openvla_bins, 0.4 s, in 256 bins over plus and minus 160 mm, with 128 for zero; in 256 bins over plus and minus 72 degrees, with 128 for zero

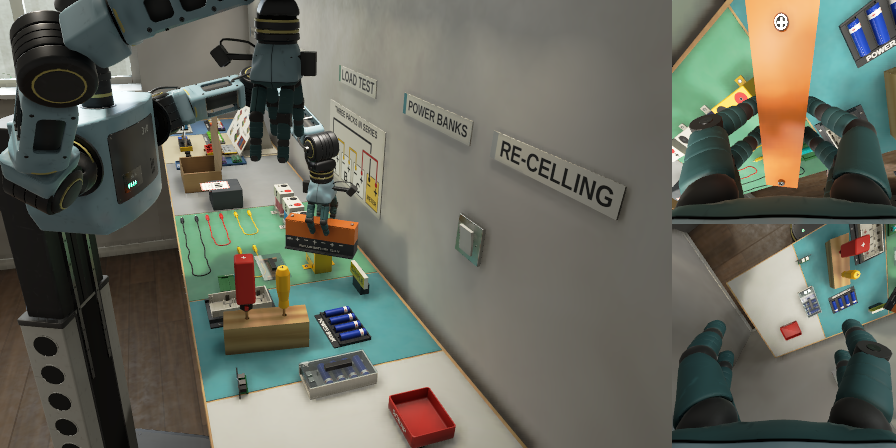R -83 -123 746, -3 91 42, 10 -42 90, 112, tips 19 -66 131, 19 66 131, -19 66 131, -19 -66 131. L -36 3 1354, 0 86 51, -27 49 -83, 35, tips 19 25 130, 19 -26 131, -19 -26 131, -19 25 130. Base. Camera 762, 3 -91 -42

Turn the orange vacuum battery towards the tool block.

128 129 127 128 128 128 255 128 128 128 128 128 128 128 128 128 128 128 128 120 158 113 129 116 121 46 128 128 128 128 128 128 128 128 128 128 128 128 128 128 128
